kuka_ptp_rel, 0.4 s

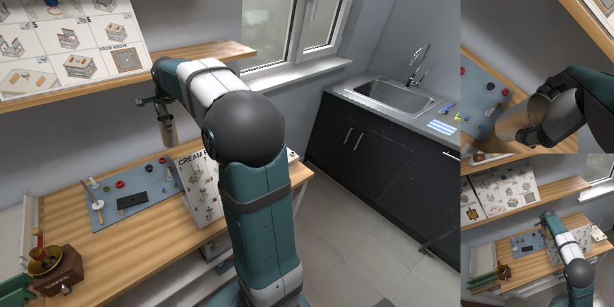R joints 7 13 91 39 0, 638 -56 395, 0 0 -100, 99 -12 0, 49, tips 15 13 124, 21 76 125, 4 77 125. Torso joints 706. Base. Head -36 42. Camera 9 124 805, 61 -44 -67, -58 -81 0

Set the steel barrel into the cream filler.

PTP_REL {A1 0.05, A2 0.14, A3 -0.17, A4 0.05, A5 -0.05}
GRIP(33.9)
SET_base({forward -15.9, left 1.9, turn_left -13.76})
